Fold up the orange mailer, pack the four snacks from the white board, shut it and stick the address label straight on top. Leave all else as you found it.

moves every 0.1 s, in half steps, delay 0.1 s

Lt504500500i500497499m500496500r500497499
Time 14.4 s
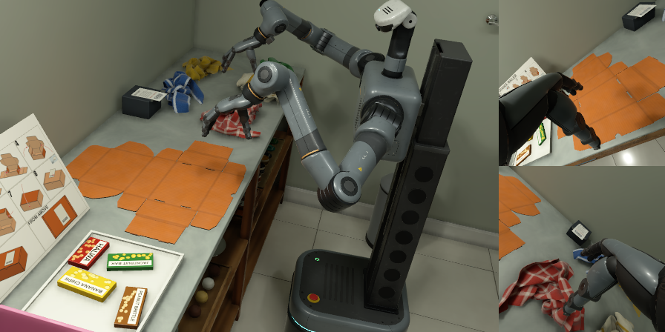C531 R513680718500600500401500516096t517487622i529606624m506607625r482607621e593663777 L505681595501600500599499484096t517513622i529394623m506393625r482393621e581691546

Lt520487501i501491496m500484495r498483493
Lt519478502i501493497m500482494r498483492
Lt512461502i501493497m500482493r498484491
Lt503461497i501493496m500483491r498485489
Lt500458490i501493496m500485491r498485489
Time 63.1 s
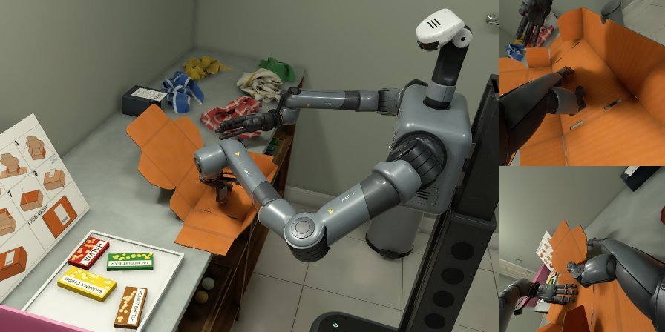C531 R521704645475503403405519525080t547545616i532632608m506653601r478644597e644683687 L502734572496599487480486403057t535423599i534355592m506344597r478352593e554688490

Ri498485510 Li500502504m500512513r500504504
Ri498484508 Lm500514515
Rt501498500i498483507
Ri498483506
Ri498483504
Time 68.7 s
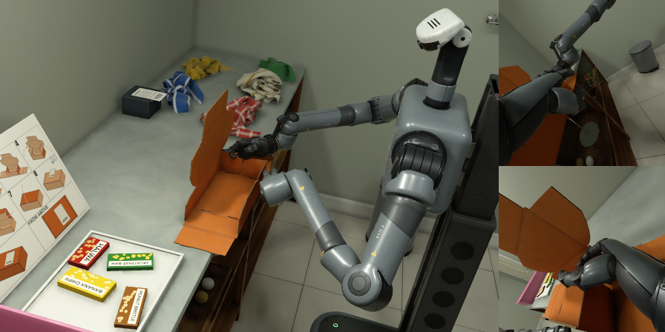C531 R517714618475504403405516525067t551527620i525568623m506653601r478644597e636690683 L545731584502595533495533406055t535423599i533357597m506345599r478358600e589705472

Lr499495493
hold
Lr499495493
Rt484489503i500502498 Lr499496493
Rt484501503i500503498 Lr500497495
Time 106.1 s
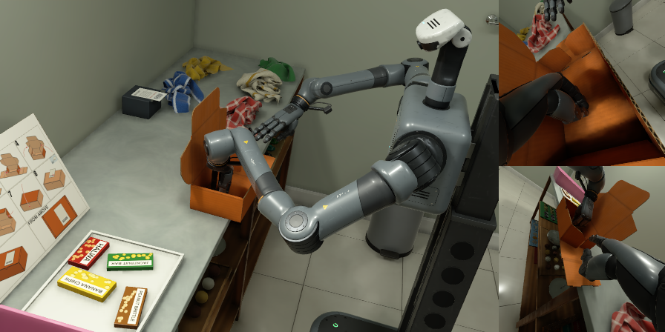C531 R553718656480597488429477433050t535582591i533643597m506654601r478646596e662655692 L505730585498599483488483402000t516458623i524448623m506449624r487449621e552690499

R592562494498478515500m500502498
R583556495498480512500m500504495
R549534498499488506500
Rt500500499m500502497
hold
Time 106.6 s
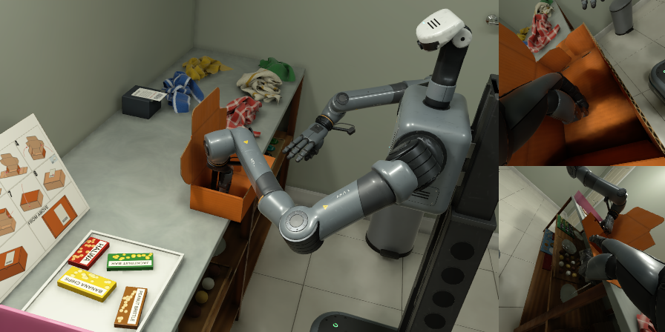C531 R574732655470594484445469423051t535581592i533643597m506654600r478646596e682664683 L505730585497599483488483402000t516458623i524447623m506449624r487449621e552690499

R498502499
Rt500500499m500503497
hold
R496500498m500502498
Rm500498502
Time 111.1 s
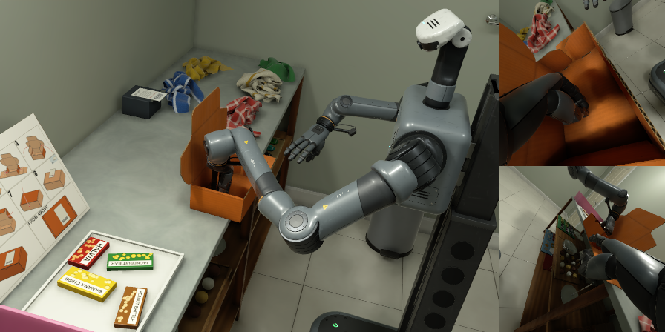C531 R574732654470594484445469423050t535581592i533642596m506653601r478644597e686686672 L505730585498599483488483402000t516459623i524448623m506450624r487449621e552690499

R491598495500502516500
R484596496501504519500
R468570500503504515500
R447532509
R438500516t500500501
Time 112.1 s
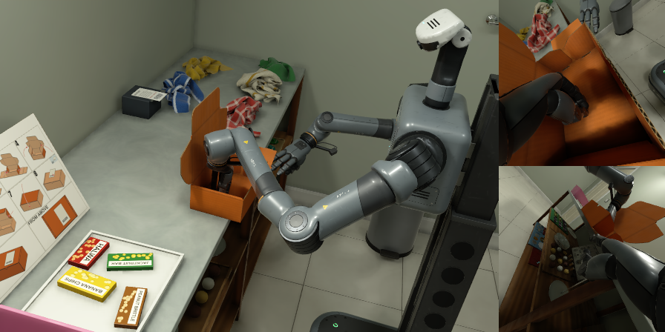C531 R558746657457589486448462424050t535581591i533642596m506653601r478644597e674698669 L505730585498599483488483402000t516459623i524448623m506450624r487449621e552690499

R428478519495494493500
R436462517497494489500
R454442509498492487500m500501498r500499500
R468424500499488486500m500502496
R474418493502486483500m500504494
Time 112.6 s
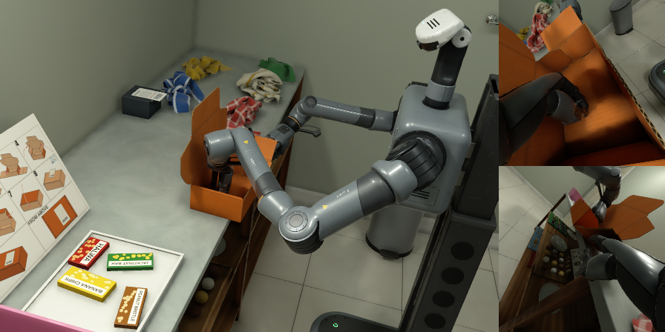C531 R543736660465592481449464422049t535581591i533642596m506651603r478644597e656697677 L505730585498599483488483402000t516459623i524448623m506450624r487449621e552690499

R473420483503484481500m500506492
R470424476503482481500m500506493e429460529
R467426477505478482500m500502499
R465436472507478483500m500497505
R465448460508480486500m500495507
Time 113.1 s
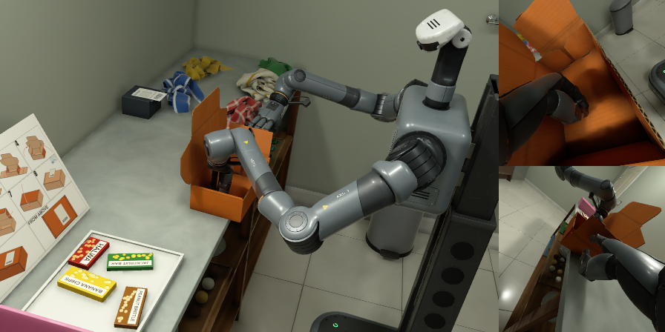C531 R537715656484597480458475413051t535581591i533642596m506656597r478644597e638687685 L505730585497599483488483402000t516459623i524448623m506450624r487449621e552690499

R469468449506486489500m500493508
R472490439506494494500
R476512436504498497500m500499501
R478530440505500498500m500505494
R484534455505500498500m500507491
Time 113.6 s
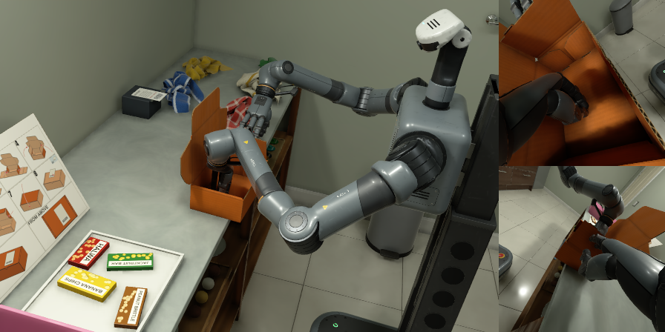C531 R530708642494599484466483407047t535581591i533642596m506648607r478644596e623684683 L505730585497599483488483402000t516459623i524448623m506450624r487449621e552690499

R490520476t500500499m500507491
Rm500508489
hold
Rm500502498
Rm500496507
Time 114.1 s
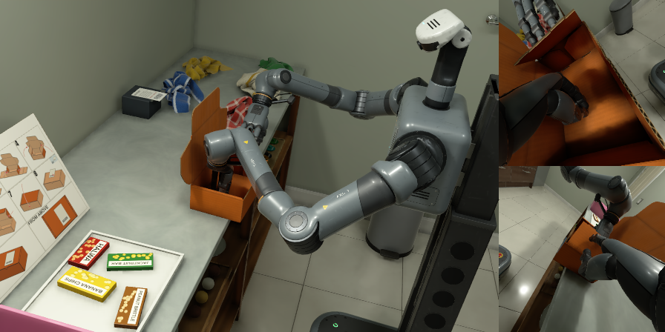C531 R528712636495599486466485407052t535581590i533642596m506658594r478644596e620686681 L505730585497599483488483402000t516459623i524448623m506450624r487449621e552690499

Rt499491511i499491510m500478523r502486513
R492500489t489450532i494449528m500415527r506443525
R488500475504498497500t488436532m500413520
R488502473t486446519m500429498
R489506478t489464504i498483502m500466490r501489500
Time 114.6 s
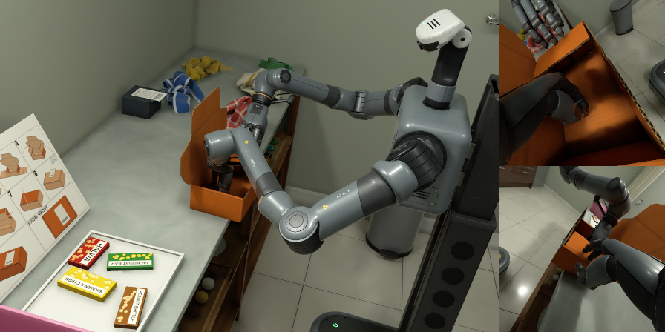C531 R527711634494599486467485407037t528543619i529603622m506591625r483598621e619686681 L505730585497599483488483402000t516459623i524448623m506450624r487449621e552690499

R489500483503500499500i499489501m500504502
R491500484i499492501m500518506
R489500483505500498500i499494501m500521506
R489500483m500514502
R489500483503498499500m500507501
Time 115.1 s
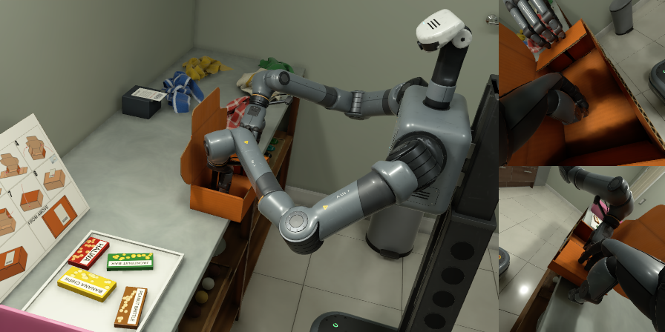C531 R525710629496599488467487406056t517508623i527582625m506579623r484587621e615686679 L505730585497599483488483402000t516459623i524448623m506450624r487449621e552690499

R489500483i500503500
R489498483503500499500i500504500
R490498481503500499500i500504499
R492498482i500504499
R491498484503498499500m500501500
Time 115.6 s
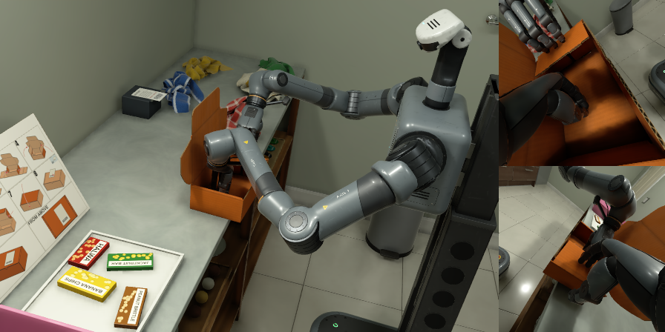C531 R523709624496599490468489406061t517507623i527584625m506586624r484587621e611685678 L505730585498599483488483402000t516459623i524448623m506450624r487449621e552690499

R491498484i500501500
R492498482m500502501
R490498481501500498500
R492498482
R492500489
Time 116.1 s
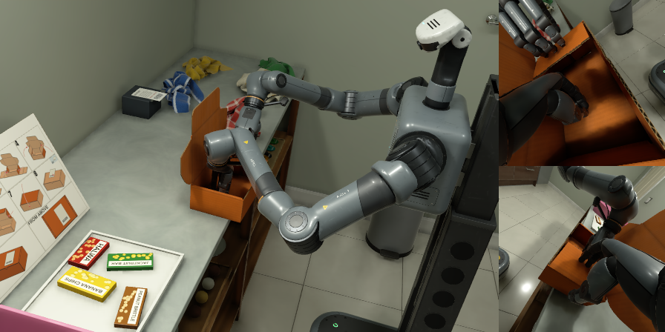C531 R522708619497600491469490405062t517507623i527586624m506586625r484587621e608685676 L505730585498599483488483402000t516459623i524448623m506450624r487449621e552690499

R496500495
hold
hold
R497516496503500499500
R498528492505500498500
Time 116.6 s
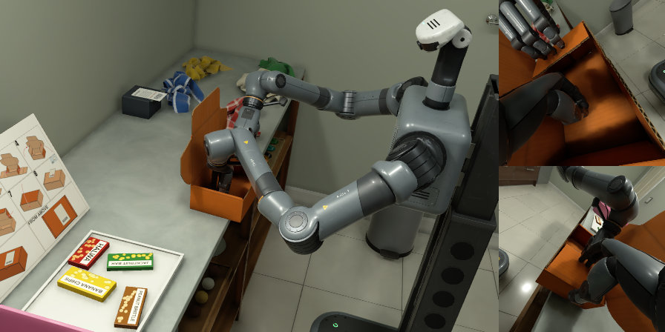C531 R521707618497600491469491405063t517507623i527586624m506586625r484587621e607685675 L505730585498599483488483402000t516459623i524448623m506450624r487449621e552690499

R496534491506500497500
R497534494506500497500
R497534496505500498500
R497532501505500498500
R499522502
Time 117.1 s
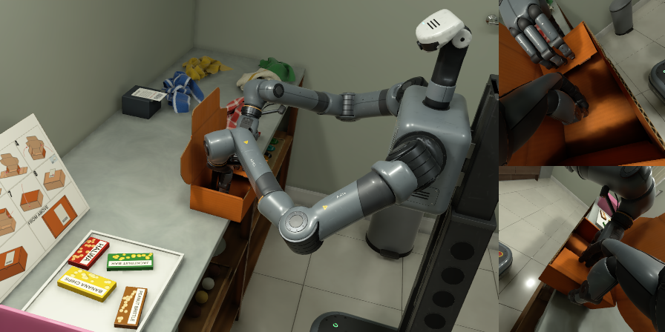C531 R521715616499600496469496405063t517507623i527586624m506587625r484587621e606686674 L505730585498599483488483402000t516459623i524448623m506450624r487449621e552690499

R497510501503500499500
R497504501m500499500
hold
R499504502t500504500i500496500m500500499r500497500
R499516506501500498500t500506501i499494501m500500499r500495500
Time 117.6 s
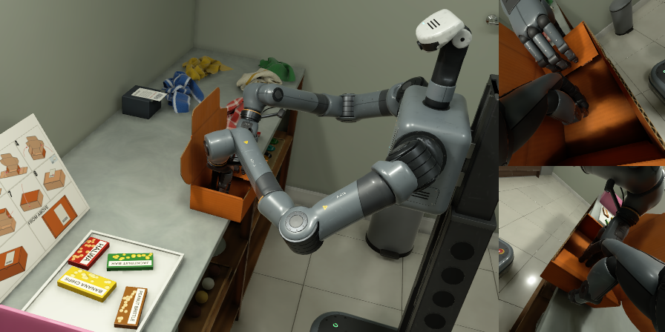C531 R521718616499600498469498405063t517507623i527586624m506588625r484587621e606687673 L505730585498599483488483402000t516459623i524448623m506450624r487449621e552690499

R501530510504500497500t500506500i500499500m500499500r500495500
R501536514506500497500t500505500m500500501r500495500
R502534517508500498500r500495500
R504530518511500497500t500504500r500500501
R505526516509500496500r500501500
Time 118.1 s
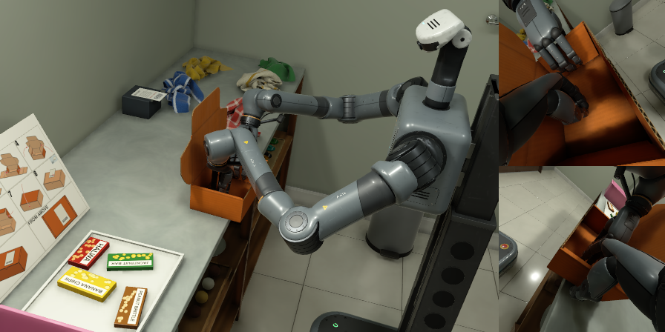C531 R522725620500600503469503405055t517515623i527585624m506588625r484580621e608688674 L505730585498599483488483402000t516459623i524448623m506450624r487449621e552690499

R501516510506500497500t500503500r500501500
Rt500503500
Rt500503500r500499500
Rr500499500
Rt500502500
Rt500502500r500499500
hold
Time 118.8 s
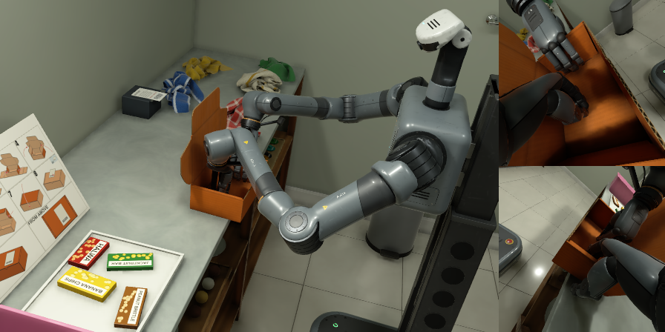C531 R523727622502600507469507405049t517521624i527585624m506588625r484584621e608688674 L505730585498599483488483402000t516459623i524448623m506450624r487449621e552690499

Rt500502500
Rr500499500
Rt500502500
hold
Rt500502500
hold
Rt499502500
hold
Rt500502500
Rt500502500
hold
Rt500502500
hold
Rt500502500
hold
Rt500502500 Li500498501
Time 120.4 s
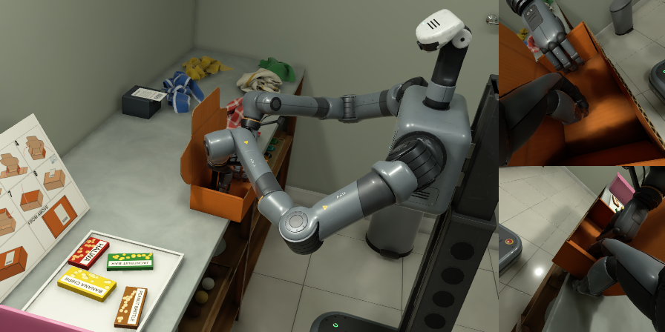C531 R523727622502600507469507405041t517528623i527585624m506588625r484584621e608688674 L505730585498599483488483402000t516459623i524448623m506450624r487449621e552690499

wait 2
Lt500496499
hold
Rt500501500
Rt500496500r500500501
Rt501506498i499493500m500497499r500498500
Rt502521492i499485499m500492498r500496500
Rt504534485i498477497m500488498r500494499
R498504504t504529485i498477496m500489498r500494499
Rt504527486i498476496m500490499r500494500
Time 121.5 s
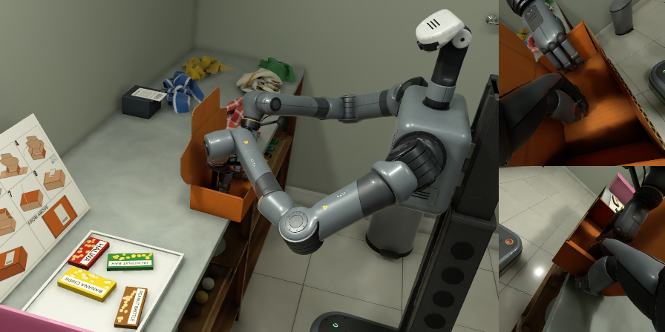C531 R523727622502600506469507405023t518541620i527580624m506581623r484581621e608688674 L505730585498599483488483402000t516458623i524448623m506450624r487449621e552690499

Rt504526487i498477496m500491499r500494500
Rt504525487i498479495m500492499r500495500
Rt504522488i499484495m500493499r500495499 Li500496502
Rt504522488i499483495m500494499r500495499 Lt503482493i500504499m500504499
Rt504523488i499482495r500496500 Lt505468484i499512495m500508496
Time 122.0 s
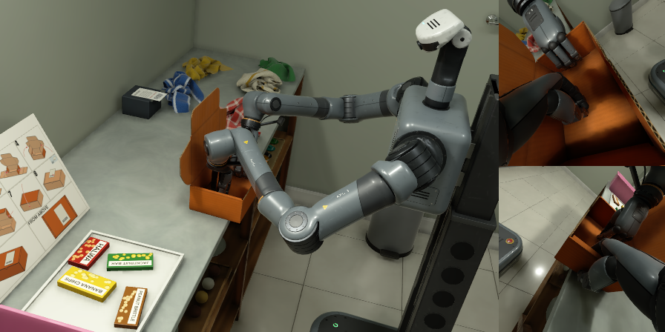C531 R523728623502600507468507405004t518549618i526569623m506571623r485572620e609688674 L505730585497598483488483402000t516459623i524449622m506450624r487449621e552690499

Rr500496500 Lt507461476i499517491m500510494
Rt504524486i499481494m500494498 Lt507462477
R497500496492498502500t504525486m500493498r500496499 Lm500510494
R498500499476500507500i499480494 Lt508464478i499517491
R500500504465500510500r500496499
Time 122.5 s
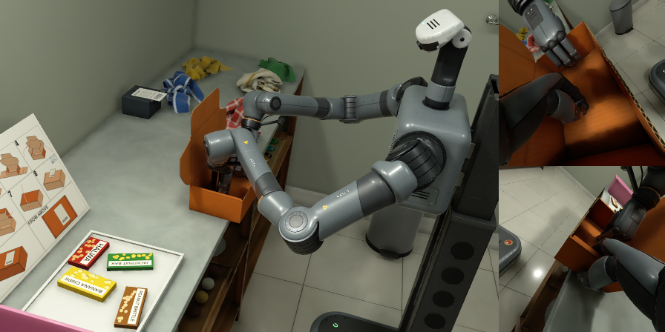C531 R523728623501600502469502405004t517550619i526569624m506570623r485570620e609688674 L505730585497599483488483402000t515454622i524450622m506450623r487449621e552690499

R501498507463500514500
R500496504471500511500
R498496504485500506500
R499498502
R500498504t506526484i499483494 L499514497
